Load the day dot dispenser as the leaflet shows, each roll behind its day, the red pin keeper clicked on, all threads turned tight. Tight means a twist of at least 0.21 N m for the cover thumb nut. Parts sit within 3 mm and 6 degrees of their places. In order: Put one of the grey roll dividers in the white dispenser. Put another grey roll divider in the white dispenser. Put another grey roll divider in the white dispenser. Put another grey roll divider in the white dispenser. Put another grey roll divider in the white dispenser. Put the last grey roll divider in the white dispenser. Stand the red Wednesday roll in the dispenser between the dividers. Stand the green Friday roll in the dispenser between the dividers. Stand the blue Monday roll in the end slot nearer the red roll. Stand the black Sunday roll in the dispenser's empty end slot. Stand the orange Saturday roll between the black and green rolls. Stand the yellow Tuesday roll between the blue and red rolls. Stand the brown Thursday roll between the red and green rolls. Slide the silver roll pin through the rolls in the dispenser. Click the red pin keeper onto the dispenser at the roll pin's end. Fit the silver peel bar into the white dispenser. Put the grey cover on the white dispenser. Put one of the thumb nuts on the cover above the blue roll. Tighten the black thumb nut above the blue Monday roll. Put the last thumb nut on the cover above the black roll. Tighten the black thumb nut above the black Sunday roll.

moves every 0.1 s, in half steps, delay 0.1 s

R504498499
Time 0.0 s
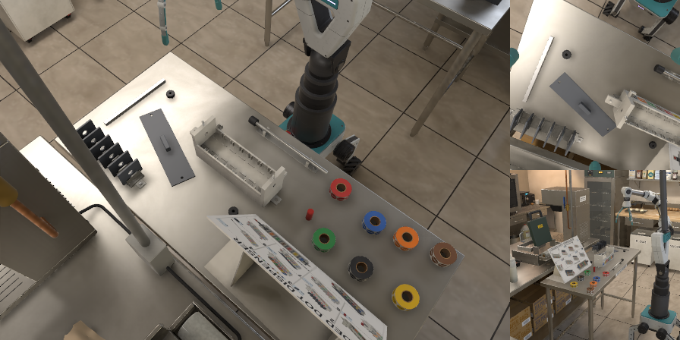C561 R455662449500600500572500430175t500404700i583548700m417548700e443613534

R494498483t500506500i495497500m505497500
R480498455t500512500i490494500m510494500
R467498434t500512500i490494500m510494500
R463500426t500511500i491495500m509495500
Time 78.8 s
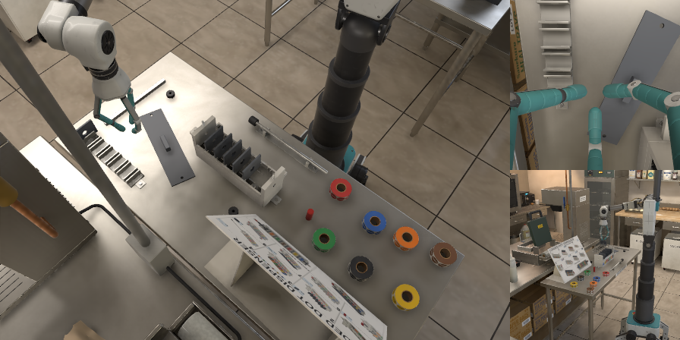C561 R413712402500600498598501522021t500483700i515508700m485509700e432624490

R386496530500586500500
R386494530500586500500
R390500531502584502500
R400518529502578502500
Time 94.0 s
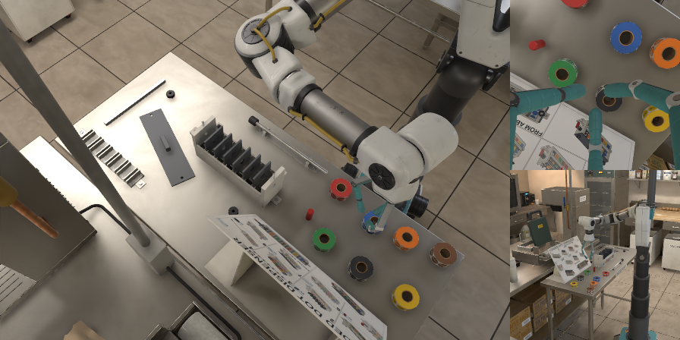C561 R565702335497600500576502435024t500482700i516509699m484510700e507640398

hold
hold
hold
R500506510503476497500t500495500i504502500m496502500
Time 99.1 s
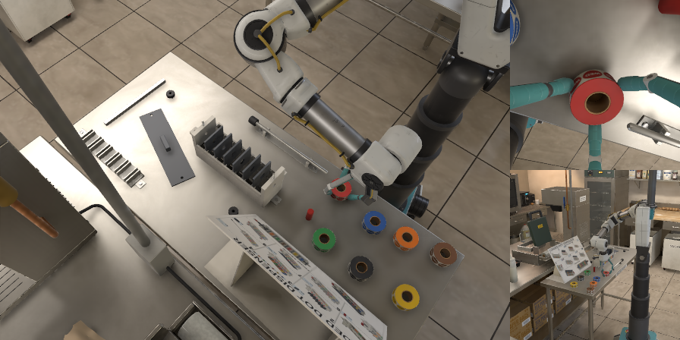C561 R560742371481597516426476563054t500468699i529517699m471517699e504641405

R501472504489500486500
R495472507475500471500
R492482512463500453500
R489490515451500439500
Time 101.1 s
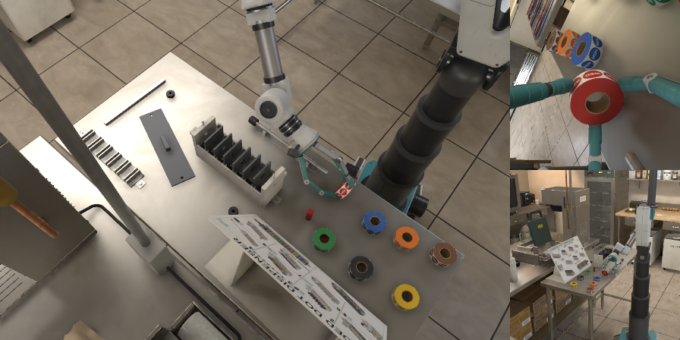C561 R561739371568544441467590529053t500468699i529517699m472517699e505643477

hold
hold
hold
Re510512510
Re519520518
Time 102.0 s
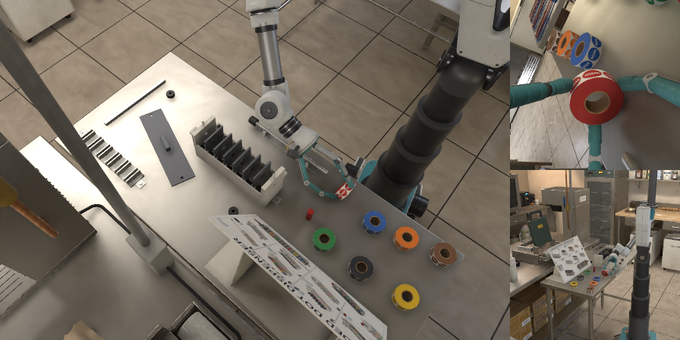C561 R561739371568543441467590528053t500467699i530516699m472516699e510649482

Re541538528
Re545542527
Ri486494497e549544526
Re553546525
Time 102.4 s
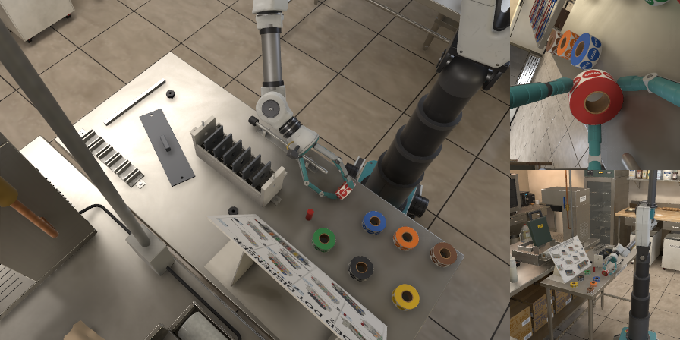C561 R561739371568543441467590528053t500467699i529516699m472516699e518656486

Re550542520
hold
hold
hold
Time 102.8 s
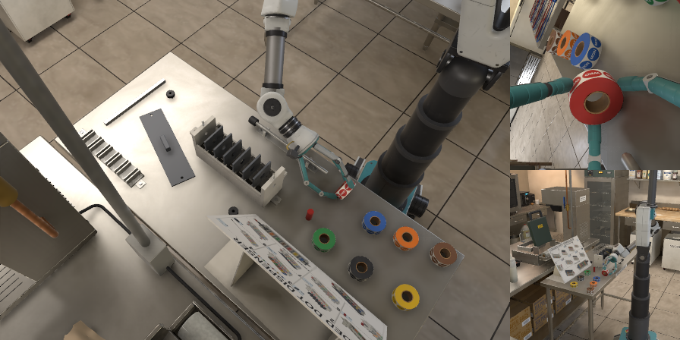C561 R561739371568543441467590528053t500467699i529517699m472516699e524661489

hold
Rt500505499i493496499m507497499
Rt500501500i500500501m500500501
Rt500499500i501501500m499501500
Rt500499500i501501500m499501500
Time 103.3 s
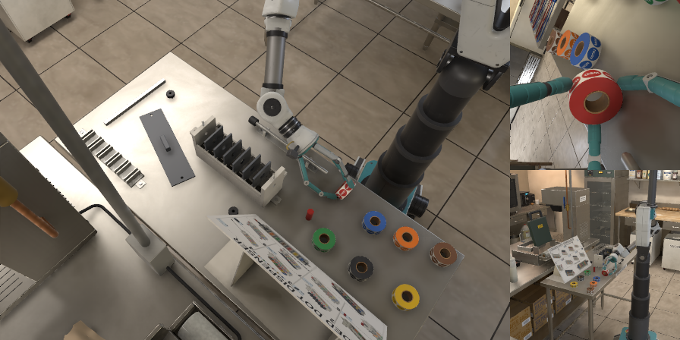C561 R561739371568543441467590528056t500465699i531517700m470516700e524661489

Rt500499500i502501500m498501500
Rt500498500i502502500m497501500
Rt500491500i507504500m492505500
Rt500489500i508505500m492505500
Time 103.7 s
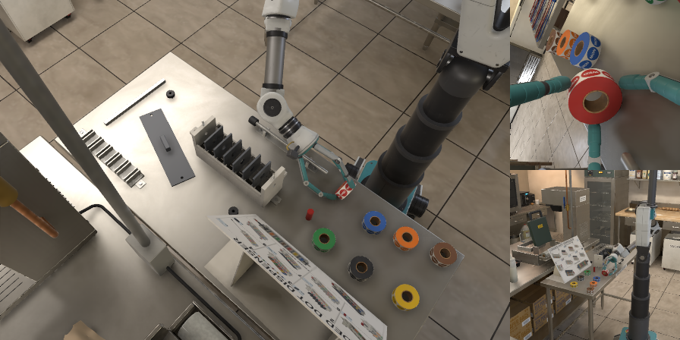C561 R561739371568543441467590528065t500461699i534519699m467518700e524661489

Rt500493500m494504500
Rm497502500
hold
hold
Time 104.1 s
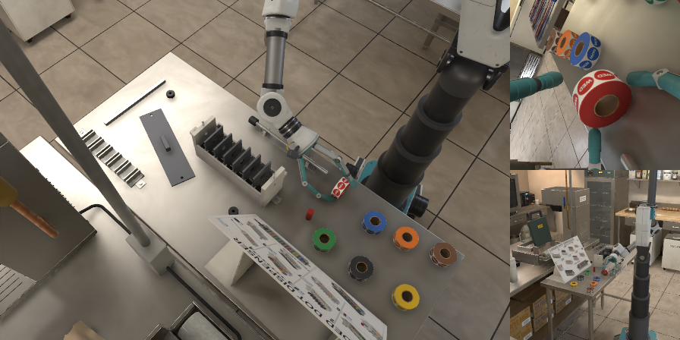C561 R561739371568543441467590528079t500454699i540523699m460522700e524661489

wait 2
R506492499506498507500
R509484496514498517500
R512474491522498526500
R514472491525498531500
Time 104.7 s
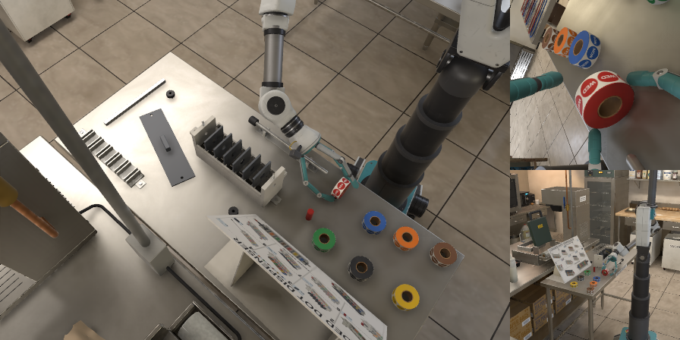C561 R562738370565553445460585534079t500454699i540523699m460523700e518655488

R512474491520500526500
hold
hold
hold
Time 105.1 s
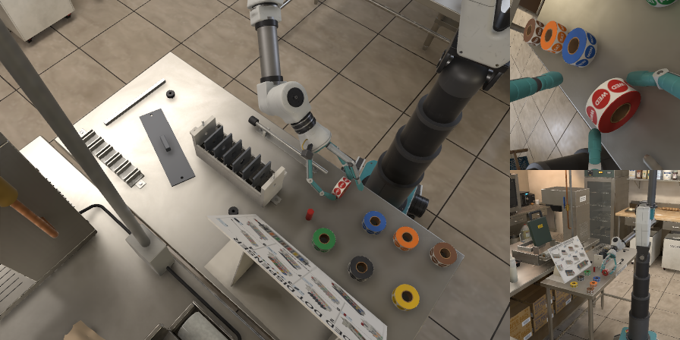C561 R563735369558564450451577541079t500454699i540523699m460523700e511648484

hold
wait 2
R498496498t500503500i498499500m503499500
R493496497t500508500i493496500m507496500
Rt500512500i490494500m510494500
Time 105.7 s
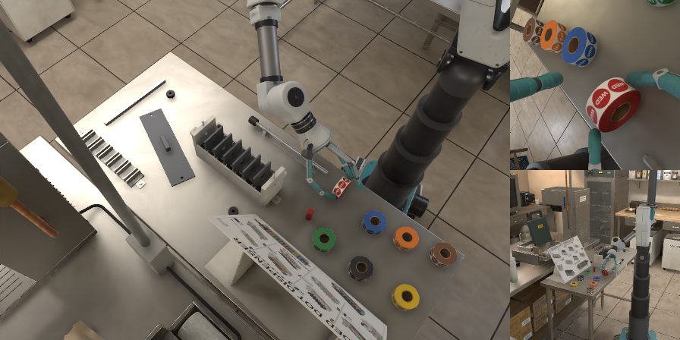C561 R562735369559564451451577541076t500456699i539522699m462522700e511648484

Rt500503500i495497500m504497500
Rt500506499i491495498m509495498
Rt500508498i486493497m514493497
Rm514493497
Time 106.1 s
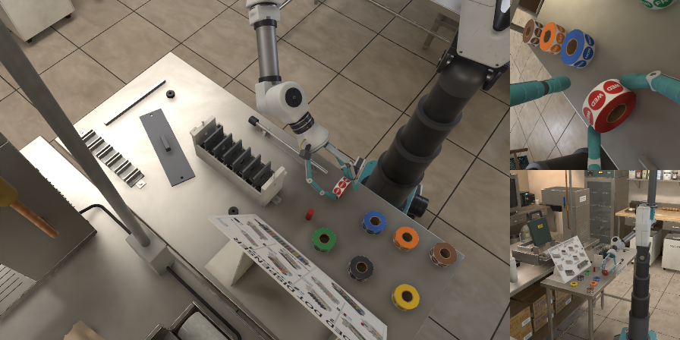C561 R562735369559564451451577541060t500466699i533517699m467517699e511648484

hold
hold
hold
R504464499t500499500i488497498m512498498
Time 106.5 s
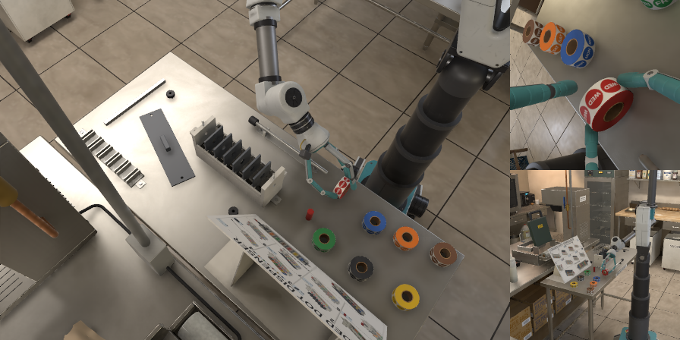C561 R562735369559564451451577541054t500472697i533515699m467514699e511648484

R502428500
R496388499i488498498
R484370504i487497498m513498498
R455374508t500501500m513497497
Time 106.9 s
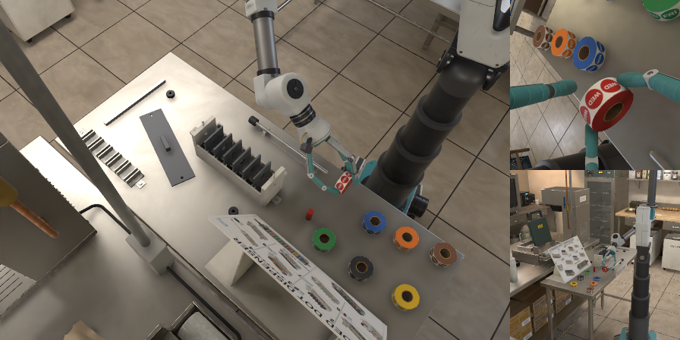C561 R561722369558564450451576541055t500471697i533515699m467514699e505635485

R421394514
R389432515
R366464516m513498498
R356488516m512498498
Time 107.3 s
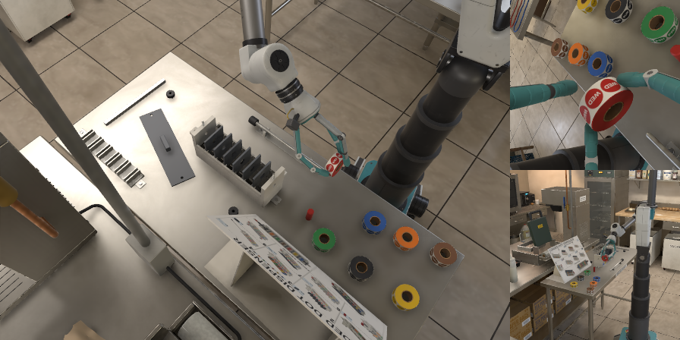C561 R546706372558565451451576542053t500472697i533514699m468513699e498609483

R350494515t500499500i488498498m512499498
R348496518m511499498
R351494519i489498498
R363496521i487497498m512498498e518590527
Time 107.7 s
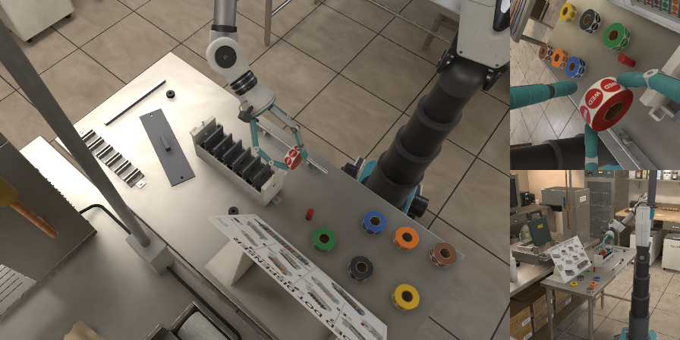C561 R519705376559564451451577541054t500471697i533514699m468513699e497606482

R382498521t500501500m513498498
R418508517
R455516508
R482514504
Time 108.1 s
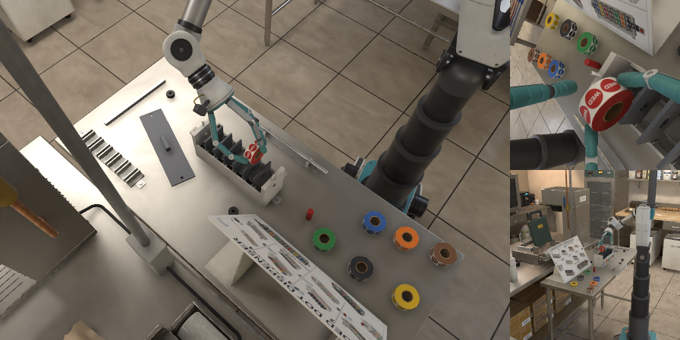C561 R499706379559564450451577541054t500472697i533514699m468513699e500620484

Rm512498498
Rt500499500i488498498
Rm511499498
Ri489498498
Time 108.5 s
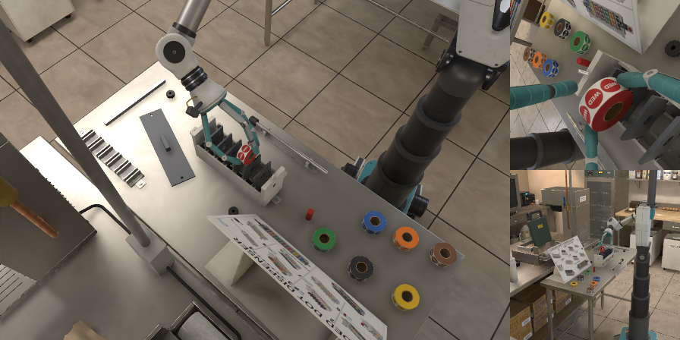C561 R497707379559564451451577541054t500471697i533514699m468513699e500622483

R504498501500500502500t500501500i487497498m513498498
R501498506503500505500
R500500508506500507500
R499506506
R501516504t500495502i495503500m504504501
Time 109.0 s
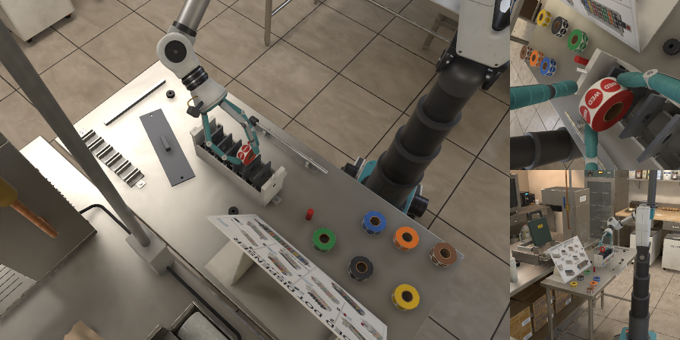C561 R497708380557567452449574543053t500472697i533514699m468513699e500620483

R503530503
R502540502i494503501m505504501
R502550502i493501500m507501500
R502556502i492499499m508500499
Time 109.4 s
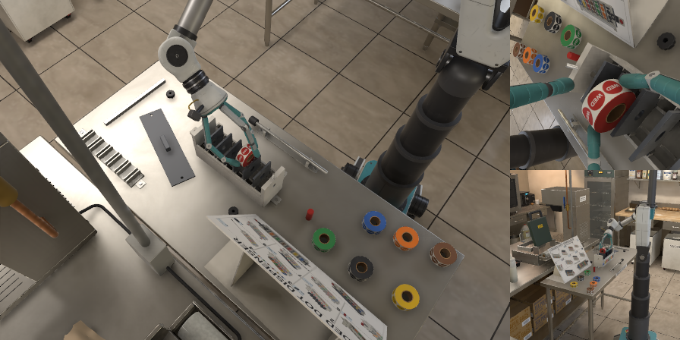C561 R497714380557567452449574543060t500467699i533519700m467519700e501627483

R504554501i491498499m509498499
R504542501m510498498
R504526501i490497498m510497498
R502510502i489497498m511497498
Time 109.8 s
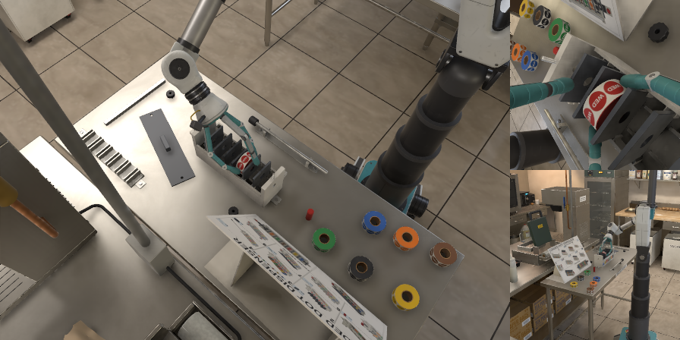C561 R497723380557567452449574543060t500467699i533519700m467519700e503635481

R502502502i488498498m511498498
Ri488499498m512499498
Ri487499498m513499498
Rt500495500i490501498m510502499
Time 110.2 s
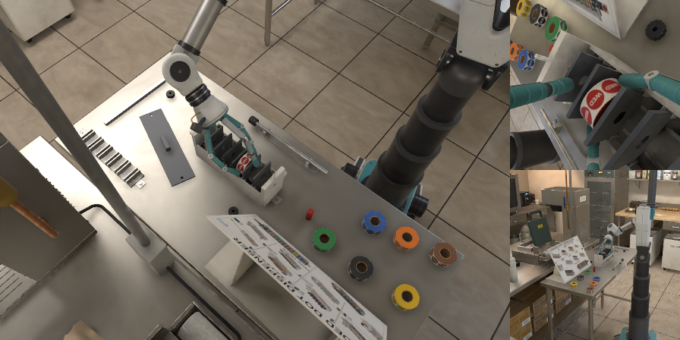C561 R497724380557567452449574543058t500467699i533517700m467516700e503635481

R504498501t500490500i495505498m505506499
Rt500485500i501509499m498510499
R504496501t500484500i508512499m491514499
R504494501t500488500i511511500m489512500
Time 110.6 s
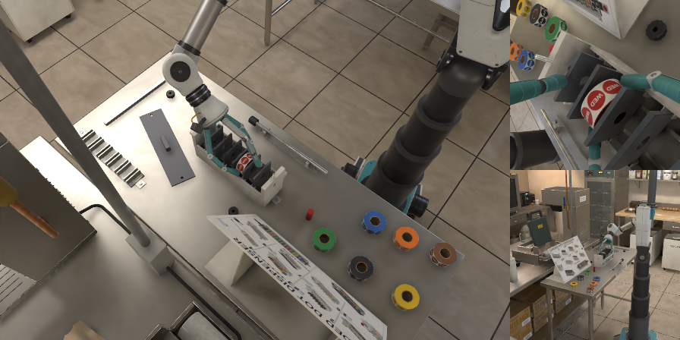C561 R497724380557567452449574543073t500454699i534522699m466522699e503635481

R504494501t500494500i513509500m487510500
R504496501i513508500m487509500
R504496499i511507500m488508500
Ri505501500m496500500
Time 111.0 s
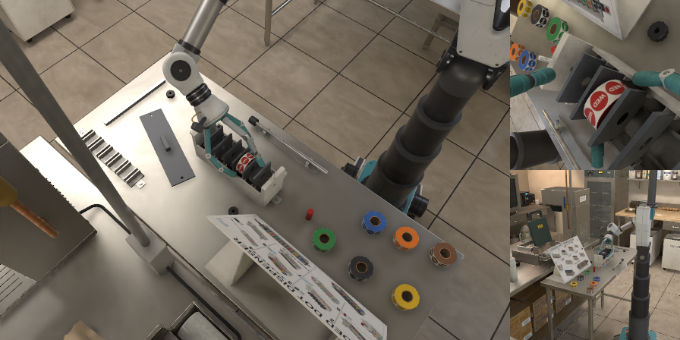C561 R497723380557567452448574543101t500445699i548532699m453533699e503635481

R506490499i499496501m501495501
Ri497495501m503494501
R504492501
hold
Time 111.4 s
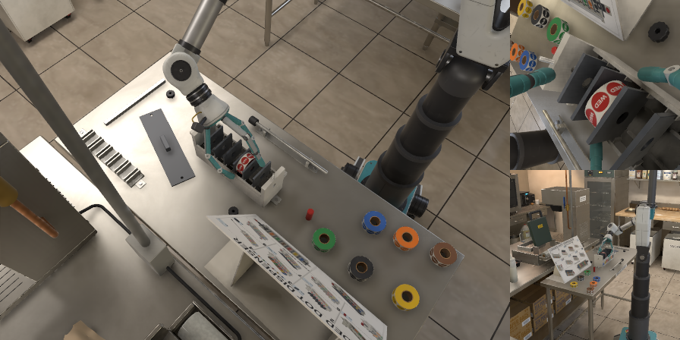C561 R497722380557567452448574543099t500445699i548529699m452528699e503634481

hold
hold
R504466501t500503500i498498500m502498500
R507432496503502503500t500505500i493496500m504497500
R523402483508502510500t500505500i496497500
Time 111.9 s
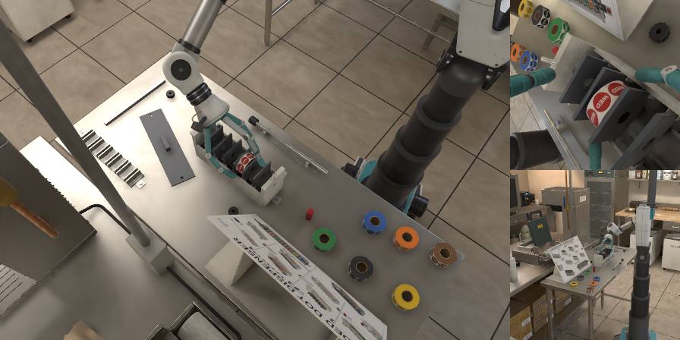C561 R497719379557567452449574543095t500447699i547527700m453527700e502629482

R547398465516504517500t500505500i496498500m504498500
R574420444526504525500t500505500i496498500m504498500
R589450431532506532500t500501500i499499500m501500500
R593474422535506535500t500505499i493496499m507496499
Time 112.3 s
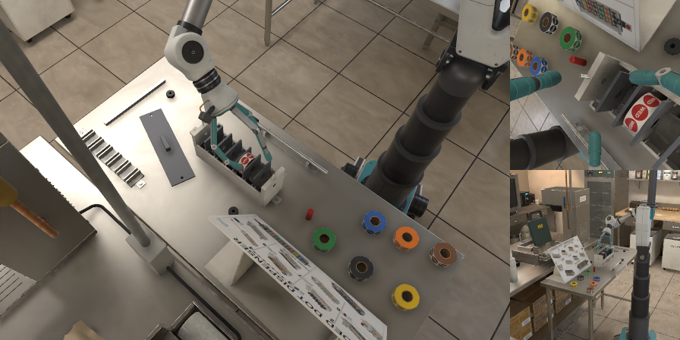C561 R505705373548578460442562552082t500454699i541524700m458524700e498617481

R590486418535508537500t500501500i499499500m501499500e497618415
R588492417535510539500m501499500
R594494409540510542500
R607494400544510548500
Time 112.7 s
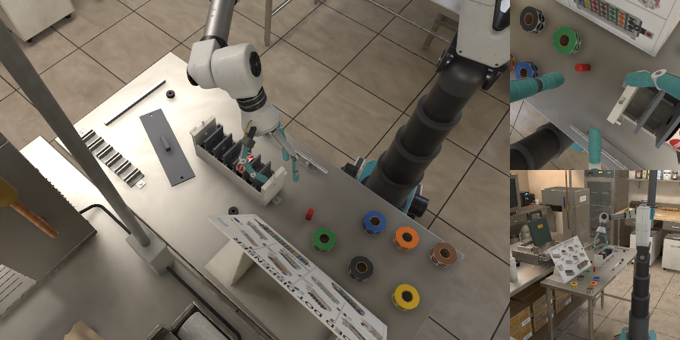C561 R520704360528593477434536566078t500455699i539522699m461522699e498639461

R615498392546510551500
R618504389547512553500e548538225
R609528404544510548500e555494254
R591558422536508541500e555470301
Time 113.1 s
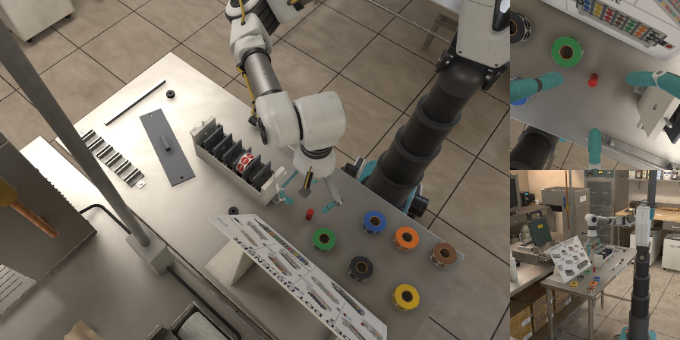C561 R537706343500600504434497575078t500455699i539522699m461522699e504649415

R560590449525504527500e542468369
R533610474512502516500e532490431
R510608492e519510477
R502592502
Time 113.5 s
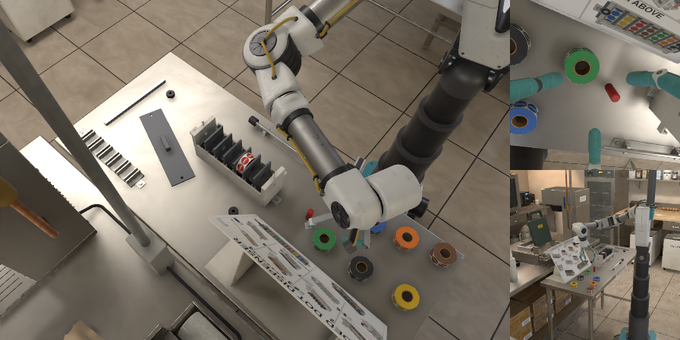C561 R546721334484597519438475574078t500455699i539522699m461522699e511646397

R501560504
R504530501
hold
R504500499500500500500
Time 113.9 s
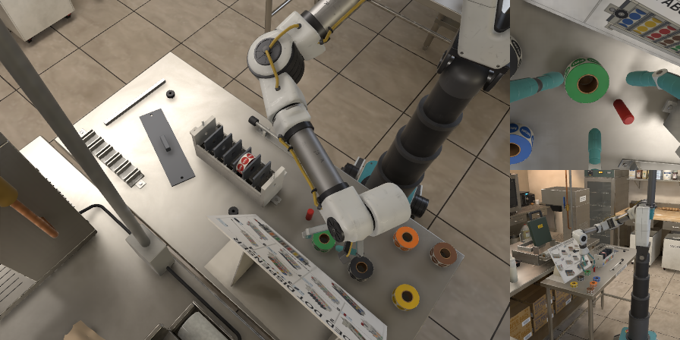C561 R546732335484597519438476574078t500455699i539522699m461522699e512649397

hold
hold
R504518501498502500500
R504538499
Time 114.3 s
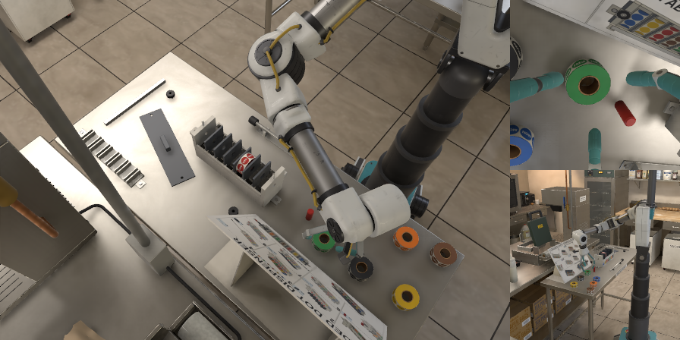C561 R546732334484597518438476575078t500455699i539522699m461522699e513649397

R504554501
R502550500
R502534502
hold
